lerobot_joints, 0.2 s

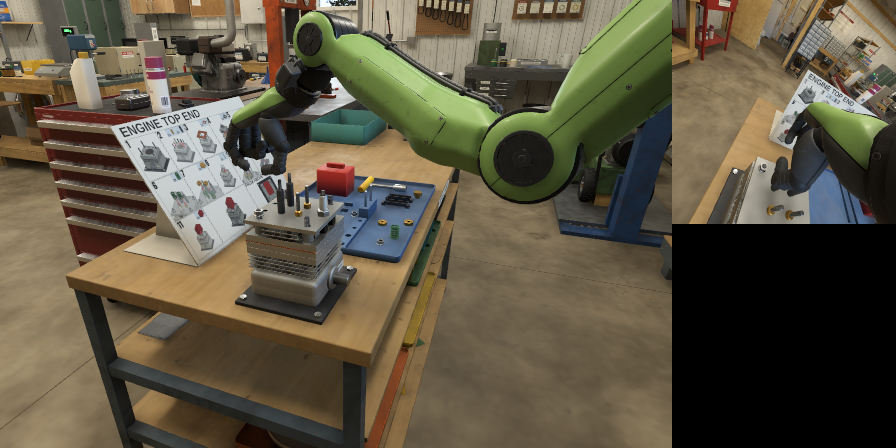R joints 31 -8 86 -77 -7, 646 -76 1041, 6 5 -100, 99 16 6, 13, tips 17 27 106, 17 67 108, 6 43 74, -10 40 66. Torso joints 856. Base. Camera 160 331 1240, 57 -71 -42, -78 -63 -1
{"j1.pos": 30.8, "j2.pos": -7.8, "j3.pos": 86.1, "j4.pos": -76.9, "j5.pos": -6.7, "grip.pos": 14, "thumb_x.pos": 17.4, "thumb_y.pos": 27.2, "thumb_z.pos": 106.5, "index_x.pos": 17.4, "index_y.pos": 67.0, "index_z.pos": 108.3, "middle_x.pos": 6.4, "middle_y.pos": 43.4, "middle_z.pos": 73.7, "ring_x.pos": -9.9, "ring_y.pos": 40.1, "ring_z.pos": 66.0, "t1.pos": 856.2, "forward.pos": 0.0, "left.pos": 0.0, "turn_left.pos": 0.0}

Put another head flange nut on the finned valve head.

{"j1.pos": 32.9, "j2.pos": -5.9, "j3.pos": 89.7, "j4.pos": -83.0, "j5.pos": -5.1, "grip.pos": 14, "thumb_x.pos": 17.4, "thumb_y.pos": 27.2, "thumb_z.pos": 106.5, "index_x.pos": 17.4, "index_y.pos": 67.1, "index_z.pos": 108.2, "middle_x.pos": 6.4, "middle_y.pos": 43.4, "middle_z.pos": 73.7, "ring_x.pos": -9.9, "ring_y.pos": 40.0, "ring_z.pos": 66.0, "t1.pos": 856.1, "forward.pos": 0.0, "left.pos": 0.0, "turn_left.pos": 0.0}
